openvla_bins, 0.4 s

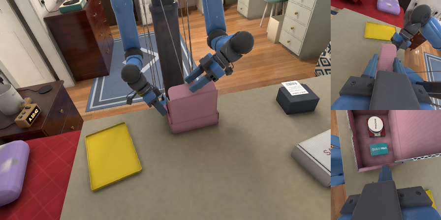R -7 9 916, 59 69 41, 15 41 -90, 0. L 96 -98 777, -73 58 36, -21 -70 68, 45. Base. Camera 716, -14 -73 -66

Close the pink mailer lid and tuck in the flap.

128 128 127 128 128 129 0 128 128 128 128 128 128 123 128 128 128
